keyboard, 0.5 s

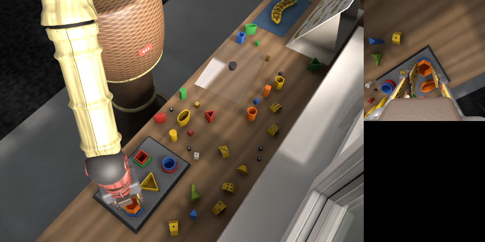R -164 835 236, 0 100 0, -92 0 -38, 39. Base. Camera 1684, -2 85 52, 100 2 0

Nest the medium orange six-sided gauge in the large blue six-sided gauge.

> f22 x39
